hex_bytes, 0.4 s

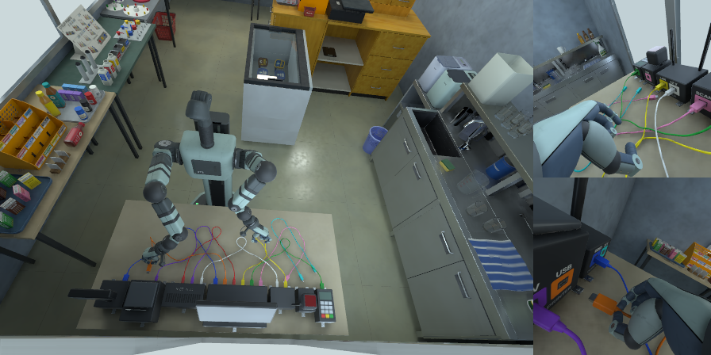R -427 1298 306, -9 92 -37, -99 -4 16, 0, tips 14 30 91, 16 44 92, 5 38 53, -8 36 47. L 113 1203 400, -1 91 -42, -100 0 2, 21, tips 14 -16 90, 13 -63 91, 5 -36 62, -8 -34 55. Base. Camera 1336, 10 83 55, 99 -12 0

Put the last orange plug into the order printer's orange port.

86F7F1835800800800FFF8008008008008008008008008008008008007FD8007FC800800800BCE800800800800800800800800800800800800800800800
